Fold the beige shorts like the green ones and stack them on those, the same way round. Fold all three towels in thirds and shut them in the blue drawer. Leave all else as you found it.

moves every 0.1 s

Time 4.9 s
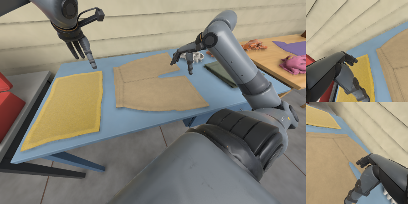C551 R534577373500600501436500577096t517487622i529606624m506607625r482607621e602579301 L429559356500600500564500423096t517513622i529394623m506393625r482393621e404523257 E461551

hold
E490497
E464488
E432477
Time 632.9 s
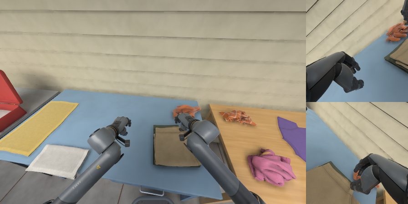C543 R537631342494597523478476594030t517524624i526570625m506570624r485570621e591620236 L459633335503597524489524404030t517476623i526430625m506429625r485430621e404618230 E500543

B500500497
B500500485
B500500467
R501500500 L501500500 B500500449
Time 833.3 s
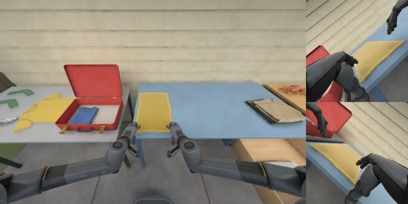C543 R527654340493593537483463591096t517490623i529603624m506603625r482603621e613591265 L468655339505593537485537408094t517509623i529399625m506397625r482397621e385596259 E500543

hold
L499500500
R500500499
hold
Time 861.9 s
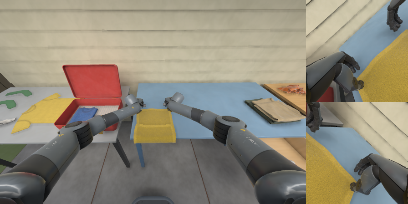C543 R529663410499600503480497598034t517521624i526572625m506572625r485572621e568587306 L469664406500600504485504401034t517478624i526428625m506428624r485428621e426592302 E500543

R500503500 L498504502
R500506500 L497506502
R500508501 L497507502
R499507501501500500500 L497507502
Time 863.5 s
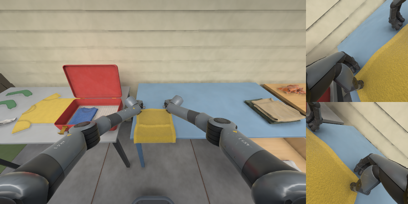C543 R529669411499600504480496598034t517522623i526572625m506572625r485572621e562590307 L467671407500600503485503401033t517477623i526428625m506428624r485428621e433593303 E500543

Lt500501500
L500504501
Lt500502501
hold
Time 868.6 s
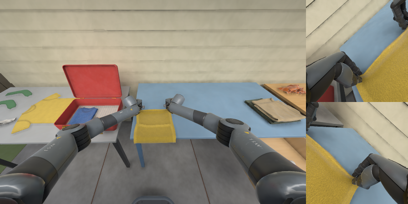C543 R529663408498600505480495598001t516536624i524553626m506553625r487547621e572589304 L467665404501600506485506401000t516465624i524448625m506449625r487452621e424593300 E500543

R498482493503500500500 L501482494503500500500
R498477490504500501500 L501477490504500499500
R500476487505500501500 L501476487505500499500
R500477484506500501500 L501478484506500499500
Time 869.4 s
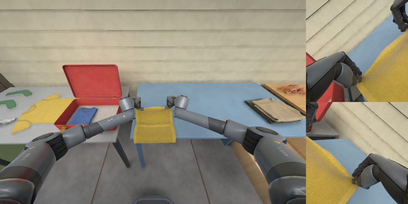C543 R529645396496598521481479596001t516536624i524553626m506553625r487547621e593588294 L468647393502598522485522404000t515465624i524448625m506449625r487452621e405594290 E500543

R500487476506500501500 L500487476506500498500
R501489475506500501500 L500489475506500499500
R501491475506500502500 L500492474506500499500
R501495473506499502500 L500496472506500499500
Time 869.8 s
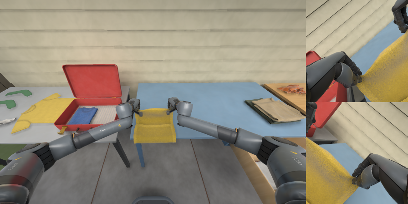C543 R529640386494595530482469593001t516536624i524553626m506553625r487547621e601590285 L468642382504595531486531406000t515465624i524448625m506449625r487452621e398597281 E500543

R501500472507500501500 L500500472507500499500
R500504472508500501500 L500503472508500499500e490509475
R501507473507500501500 L500507473507500498500
R501509473507500501500e507511474 L500509473507500498500t505469487
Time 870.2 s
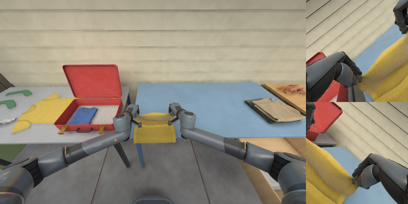C543 R529640374492591541482459589001t516536624i524553626m506553626r487547621e606596274 L468642370506591542487542410000t515464624i524448625m506449625r487452621e394601270 E500543

R500511473507500502500e505512474 L500511474507500499500
R500512474507500502500 L500512475507501499500
R500513475507500501500 L500514475507500499500
R501514475508500501500 L500514475507500499500
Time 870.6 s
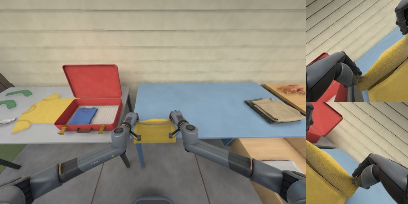C543 R529645363490586550483449584001t516536624i524553626m506554626r487547621e607601262 L468647359507586551487552415000t515464624i524448625m506449625r487452621e393607257 E500543

R501516476507500502500 L500515476507500499500e501509474
R501518477507500502500m500489494 L500517478507500499500e501507477
R500519478507500501500 L500520479507500499500
R500520479506499501500 L499520480506500499500
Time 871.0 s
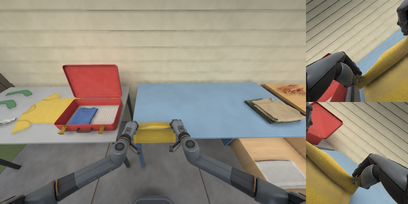C543 R530652353488580559485439578001t516536624i524553626m506554626r487547621e606607250 L468654350508579560488561421000t515464624i524448625m506449625r487452621e394611247 E500543

R500520480504499501500e499504486 L500520480504500499500
R500519481e500501491 L500518481
R501515485 L500515485
R501511489499500500500 L500511490
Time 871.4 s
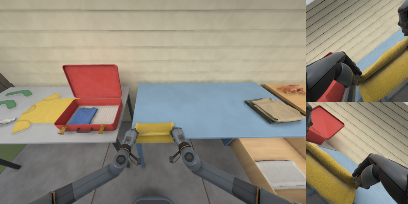C543 R530660345487577562485436576001t516536624i524554626m506554626r487547621e606608245 L469662342509577563488564424000t515464624i524448625m506449625r487452621e395612241 E500543

R500506494 L500506495
L500502498499501500500
hold
L500500500500500500500
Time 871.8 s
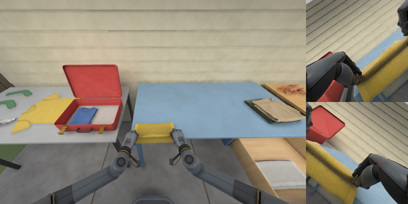C543 R530661343487578562485437576001t516536624i524554626m506554626r487547621e606608244 L469663340509578562488563423000t515464624i524448625m506449625r487452621e395612240 E500543

hold
hold
R500500499
R500501498 L499500500
R501501496499500500500 L499501499499500500500
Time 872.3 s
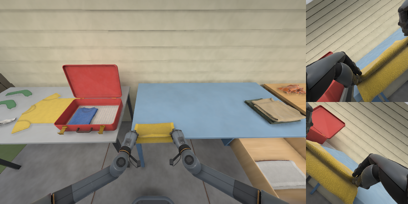C543 R530661343487578562485437576001t516536624i524554626m506554626r487547621e606608244 L469663340509578562488563423000t515464624i524448625m506449625r487452621e395612240 E500543

R501501495 L499502499
R501501495499500499500 L500501499499500500500
R500501496 L500501499
hold
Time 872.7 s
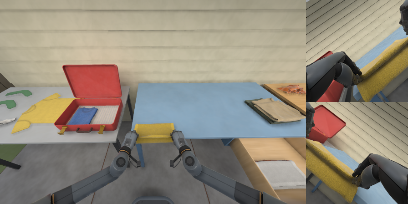C543 R530662341488579560484438577001t516536624i524554626m506554626r487547621e606608243 L469664340509578561488562423000t515464624i524448625m506449625r487452621e395612240 E500543

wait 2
Rt504528488i499483493m500492495r500502500 Lt505473488i499518492m500508495r500498500
Rt502512495i500496497m500501498r499510501 Lt503488495i500504497m500497498r499490501
Rt501494499i501511500m500513500r498522502 Lt502506499i501488499m500485499r498481500
Rt501486500i501515500m500511500r499516500 Lt502513500i502484499r499484500
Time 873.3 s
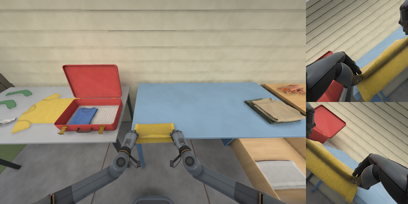C543 R530662341488579560484438577003t516537623i524556625m506558625r487557622e606608243 L469664340509578561488562423002t516463623i524445625m506443625r487443622e395612240 E500543

Rt501484500i502516499m500514499r499508499 Lt501516501i502483499m500486499r499491499
Rt500489500i501509499m500507499r499506499 Lt500511501i501490500m500492500r499493500
Rt500497500i500503499 Lt500504500i500497500
hold
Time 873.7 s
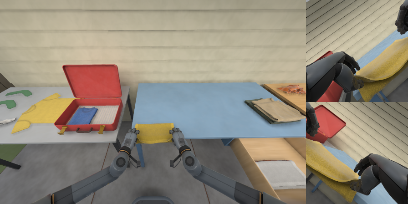C543 R530662341488579560484438577031t517523623i526571625m506570624r485569621e606608243 L469664340509578561488562423031t517477624i526429624m506430624r485431621e395612240 E500543

Lt500499500
hold
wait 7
R501500496498500500500 L500500496498500501500
R501500491496500500500 L500500491496500501500
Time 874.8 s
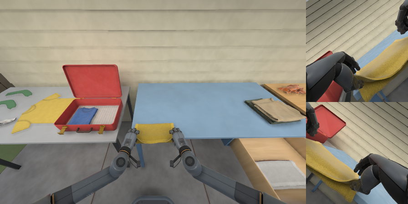C543 R530662340488579560484439578030t517523624i526570625m506570624r485571621e607608242 L469664339509579560488561422030t517477624i526430624m506430624r485430621e395612239 E500543

R501501485494500499500 L500501485494500501500
R501502481493500498500 L500502481493500501500
R500505480494500499500 L500505481494500501500
R500508481495500499500 L500508482495500501500
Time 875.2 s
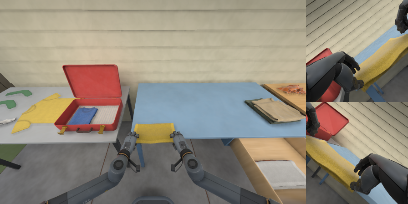C543 R531663333489585552483447583030t517523624i526570625m506570624r485571621e608606239 L469666332508585553487553416030t517477624i526430624m506430624r485430621e393611236 E500543

R500508481496500499500 L501508482496500501500e497497493
R499505481 L501506480499500500500e497497492
R499504480504500501500e502497490 L501504480504500499500e498498489
R499502480508500502500 L501502480508500499500e499498488
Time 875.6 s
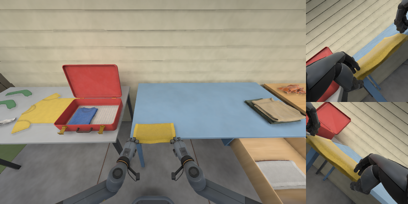C543 R531666324489585551483448583030t517523624i526570625m506570624r485571621e609604234 L469668323508585552487553416030t517477624i526430624m506430624r485430621e392609231 E500543

R500501484509500502500 L501501484509499499500
R499501489508500501500 L501502489507500499500
R499501495 L501501495504500499500
R499501499
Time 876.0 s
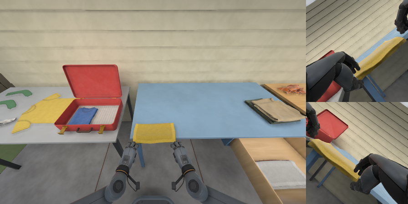C543 R530666320488579560484439577030t517523624i526570625m506570624r485571621e609604232 L469668318508579561488562422030t517477624i526430624m506430624r485430621e393609229 E500543

hold
hold
R500501503502500501500t500497500i500502500m500503500r500502500 L501502503502501500500t500503500i500497500m500497500r500497500
R500502506504500501500t500492500i501508500m500508500r499508500 L501503505504501499500t500509500i501491500m500491500r499491500
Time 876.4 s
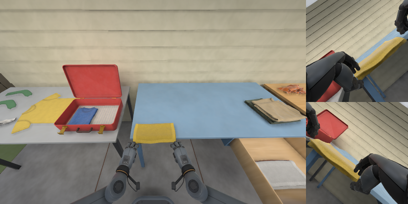C543 R530666320487578561485438577031t517523624i526571625m506571624r485571621e609605232 L470669319509578562488563423031t517477624i526429624m506429624r485429621e393609229 E500543

R499503507505500501500t500487500i501513500m500513500r499511500 L501504507504500499500t500514500i501486500m500486500r499489500
R499504507504500501500t500483500i502516500m500516500r499513500 L501504507504500499500t500517500i502483500m500484500r499487500
R499504507504500501500t500482500i502517500m500518500r499515500 L500504506504500499500t500518500i502483500m500483500r499484500
R499503507504500501500t500485500i501514500m500514500r499516499 L500504506504500499500t500514500i501487500m500487500r499484500
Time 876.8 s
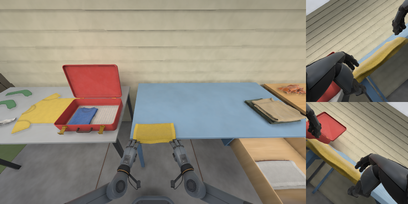C543 R530668323486574566486433572066t517506624i527588625m506588624r484586622e607607234 L470670322510574567489568427067t517495624i527411625m506411625r484414622e394611232 E500543

R499503506504500500500 L501504506504500500500m500492500
R499504506504500500500 L501504506504500500500
R499504507504500501500r500502500 L501504506504500499500
R499503507504500501500 L501504506504500499500
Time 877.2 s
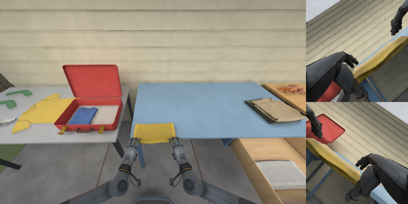C543 R529669326486569571486428568083t517496624i528596625m506596624r483597621e605609237 L471672324511569571489572432083t517503624i528404625m506403625r483403621e396613235 E500543

R500503507504500501500 L501504506504500499500
R500503507504500501500 L501504507504500499500
R499503507504500501500 L500504507504500500500
R499503508504500501500 L500504507504500500500
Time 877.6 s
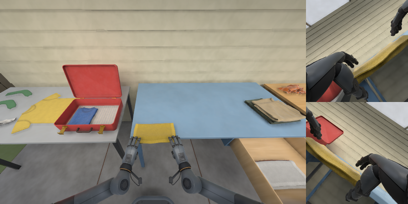C543 R529670330485565575487424563083t517496624i528596625m506597624r483597621e603611240 L471673327511564576490577436083t517503624i528404625m506403625r483403621e398615238 E500543

R499503512503500500500 L501504511503500499500
R498503516502500500500 L502504516503500499500
R498503518502500501500 L502503519
R498503519502500501500 L501503520502500500500
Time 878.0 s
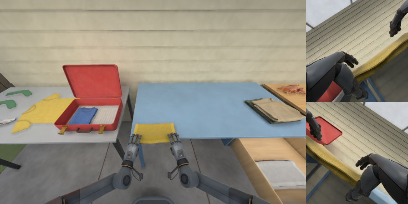C543 R528671336484561577488421560083t517496624i528596625m506597624r483597621e601613244 L472675334512561578491579440083t517503624i528404625m506403625r483403621e401617242 E500543

R497502519502500500500 L501503519502500500500
R498502518502500500500 L502502518502500500500
R498501516 L501501516
R499500513 L501500513
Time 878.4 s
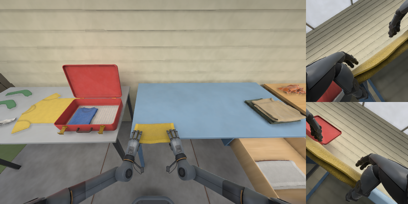C543 R527672344484559579489419558083t517496624i528596625m506597624r483597621e597615249 L472676342512559580490581442083t517503624i528404625m506403625r483403621e404618248 E500543

R500499508 L501500508
hold
R500500500
hold
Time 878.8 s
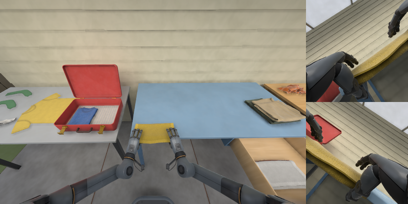C543 R527672346484559579489419558083t517496624i528596625m506597624r483597621e597615250 L472676344512559580491581442083t517503624i528404625m506403625r483403621e405618249 E500543

Rt500502500i500497500m500497500r500497500 L499499500t500498500i500503500m500503500r500502500
R500497500t500504500i500495500m500495500r500495500 L500496500t500495500i500505500m500505500r500504500
R500494499499500500500t500504500m500495500r500495500 L500493499499500500500i500505500m500505500
R500492499t500504500i500495500m500495500r500495500 L500492499t500496500i500505500m500505500r500504500
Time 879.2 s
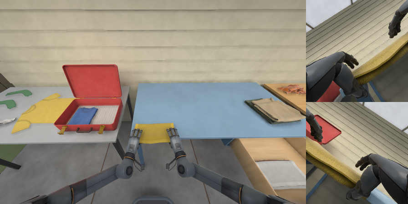C543 R527671346484560579489420558076t517500624i528592625m506592624r483593621e597615250 L472674344512559580491581442075t517499624i528408625m506408625r483406621e404618248 E500543

R500492499499500499500t500504500i500495500m500495500r500495500 L500492499499500500500t500496500i500505500m500505500r500504500
R500493499499500499500t500504500i500495500m500495500r500495500 L500492499498500500500t500496500i500505500m500505500r500504500
R500493500498500500500t500504500i500495500m500495500r500495500 L500491500t500496500i500505500m500505500r500504500
R500492500t500504500i500495500m500495500r500495500 L500491500499500500500t500496500i500505500m500505500r500504500
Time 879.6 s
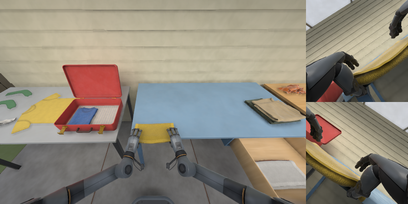C543 R527668346484561577488421560066t517504624i527586625m506587624r484587621e599614249 L472671344512561578491579440065t517495624i527414625m506413625r484411621e402617247 E500543

R500493499499500500500t499504500i500495500m500495500r500495500 L501492499499500501500t500496500i500505500m500505500r500504500
R501496499499500499500t499504500i500495500m500495500r500495500 L501495499499500501500t500496500i500505500m500505500r500504500
R501498499499500499500t500504500i500495500m500495500r500495500 L499498499498500500500t500496500i500505500m500505500r500504500
R500499499498500500500t500504500i500495500m500495500r500495500 L499499499t500496500i500505500m500505500r500505500
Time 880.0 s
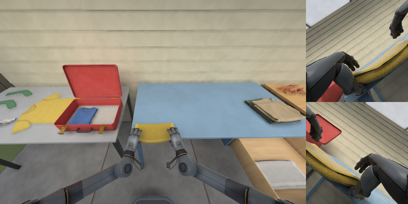C543 R527666345485563576487422562055t517509624i527580625m506580624r484581621e600613248 L472669343512563577490578438055t517491624i527420625m506420625r484415621e401616246 E500543

R500500499t500504500i500495500m500495500r500495500 L500499499499500500500t500496500i500505500m500505500r500505500
R500500499499500500500t500504500i500495500m500495500r500495500 L500499499t500496500i500505500m500505500r500505500
R500499499499500500500t500504500i500495500m500495500r500495500 L500499499499500500500t500496500i500505500m500505500r500505500
R500499499499500500500t500505500i500495500m500495500r500495500 L499498499498500500500t499496500i500505500m500505500r500505500
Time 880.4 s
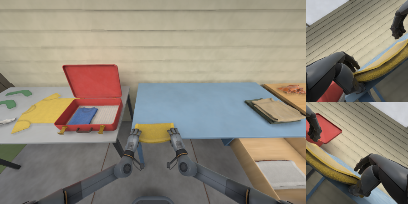C543 R527666345485565575487424563045t517513624i526574625m506574624r485575621e601612247 L472668343512564576490577437044t517486624i526426625m506426625r485421621e400616245 E500543

R500500499499500499500t500505500i500495500m500495500r500495500 Lt499496500i500505500m500505500r500505500
R501501498t500505500i500495500m500495500r500495500 L500500499t500495500i500505500m500505500r500506500
R501502498499500500500t500505500i500495500m500495500r500495500 L500502498t500495500i500505500m500505500r501506500
R500502498t500505500i500495500m500495500r500495500 L500503498t500495500i500505500m500505500r501506500
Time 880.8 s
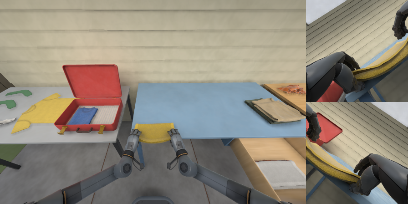C543 R527666344485566574487425564033t517518624i525568625m506568624r485569621e601612246 L472668342512565575490576436033t517481624i525432625m506432625r485428621e400616244 E500543

R500502498t500506500i500495500m500495500r500495500 L500503498t500495500i500505500m500505500r501506500
R500502498t500506500i500495500m500495500r500495500 L500502498t500495500i500505500m500505500r501506500
R501503498t500506500i500495500m500495500r500495500 L499502498t500494500i500505500m500505500r501506500
R501503497t500506500i499495500m500495500r500495500 L499502498t500494500i500505500m500505500r501506500
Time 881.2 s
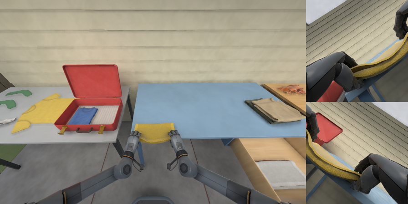C543 R528667343485566574487425565021t517525624i525562625m506562624r486563621e601612246 L472669341512565575490576436022t517476624i525438625m506438625r486436621e400616244 E500543

R500502497t500506500i499495500m500495500r500495500 L500503498t500494500i499505500m500505500r501506500
R500502498t500506500i499494500m500495500r500495500 L500503498t500493500i499506500m500506500r501506499
R500502498t500507500i499494500m500495500r500495500 L500502498t500493500i499506500m500506500r501506499
R500502498t500508499i499493499m500494499r500495500 L499502498t500492499i499507499m500506499r501506500
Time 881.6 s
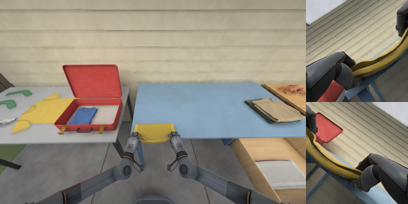C543 R528668342485566574487425565012t517529625i524557626m506557625r487557621e601612246 L472670341512565575490576436013t516472625i524442626m506443625r487443621e400616244 E500543

R500502498t500509499i499492499m500494499r500495500 L499503498t500496499i499509499m500507499
Rt500505499i499492499m500494500r500495500 Li500504499m500507499r500505500
Ri500497499m500494500r500495500 Lt501493498i500506498m500502498r501507499
Rm500493499r500495500 Lt502481496i499511496m500505497
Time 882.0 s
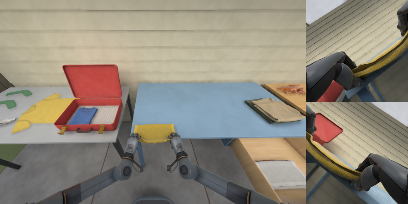C543 R528668342485566574487425564009t517527625i524553626m506553626r487552621e601613246 L472671340512565575490576436011t516474625i524446626m506446626r487448622e400616244 E500543

Rt501516497i499493498m500496498 L500501500499500501500t503470491i499515494m500508496
Rt502527492i499487495m500494496 Lt505463486i498519491m500510495
Rt504537486i498482492m500491494 Lm500511494
Rt504538485i498480491r500498499
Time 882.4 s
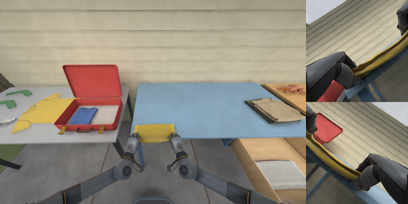C543 R528668342485566574487425564006t517530625i524552625m506553626r487550622e601613246 L472671340511565575489576436006t516469624i524446626m506445626r487450622e400616244 E500543

Rm500489494 Li498520491r500506497
Rt504536485
hold
Lr500505498
R501500500
R501495500 L499496500
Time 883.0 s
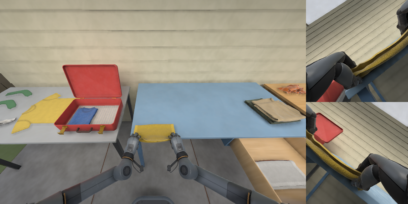C543 R528668342485566574487425564006t517531625i524552626m506554626r487550622e601612246 L472670340511565575489576436006t516468624i524446626m506445626r487451621e400616244 E500543

R500489500499500500500i498479491 L499489500498500500500
R500481500498500499500 L499481500497500500500
R501475501497500499500 L500475500497500500500
R501473501497500500500t504536485 L500473501497500501500
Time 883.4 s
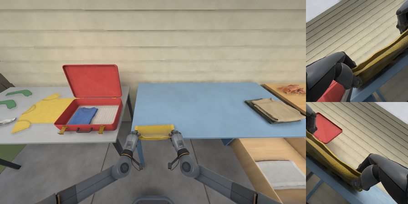C543 R528660342485569571486427567005t517530625i524552625m506553626r487549622e604610243 L472662340511569572489573432006t516468624i524446626m506445626r487452621e398614241 E500543

R501473501496500499500 L499472502497499501500
R501473502494501499500 L499472502494499501500
R500472503491500498500 L499472503491500501500
R500472503489500497500 L499471503489500502500
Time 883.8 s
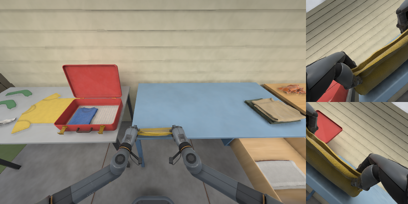C543 R528648343487577563485436575005t517530625i524551625m506553626r487549621e606608241 L471650341510576564489565425006t516468624i524446626m506445625r487452621e395612238 E500543

R500471504488500497500e510489512 L499471503488500502500m500512495
R500472505487500497500e511486520 L499471504487500502500
R499474505487500497500e510485524 L499474504487500503500
R499479504489501498500e507486522 L499479503490500503500
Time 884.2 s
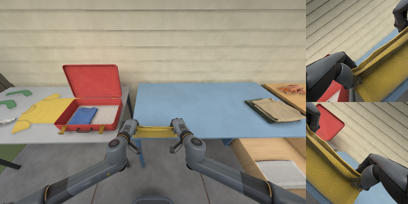C543 R527636344490587548483451585005t517530625i524551625m506553625r487548621e611602248 L471639342507587548487549414006t516469624i524447626m506446626r487453621e392609243 E500543

R499486502492500498500e505490516 L499485501493500502500
R500492500t504537485e503494509 L499492500496500501500t504466486
hold
Rm500489495
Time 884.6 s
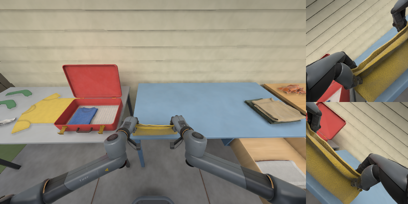C543 R527634344491590543482456588005t517530625i524550625m506553625r487548621e612599252 L471636342506590544486544412006t516469624i524447626m506446625r487453621e391607248 E500543

L500500500
hold
hold
hold
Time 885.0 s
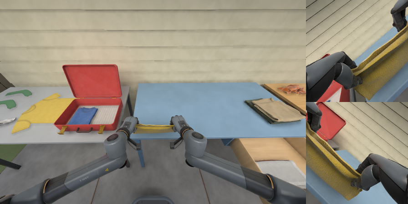C543 R527634344491590543482456588005t517530625i524550625m506552625r487548621e612599252 L471636342506590544486544412006t516469624i524447626m506446625r487453621e391607248 E500543

hold
hold
hold
hold
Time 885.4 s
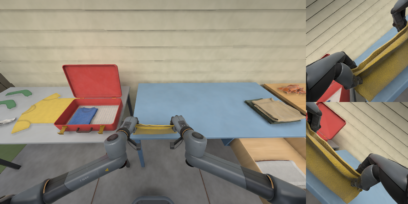C543 R527634344491590543482456588005t517530625i524550625m506552625r487548621e612599252 L471636342506590544486544412006t516469624i524447626m506446625r487453621e391607248 E500543

hold
hold
hold
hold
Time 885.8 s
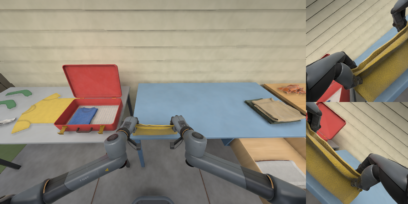C543 R527634344491590543482456588005t517530625i524550625m506552625r487548621e612599252 L471636342506590544486544412006t516469624i524447626m506446625r487453621e391607248 E500543

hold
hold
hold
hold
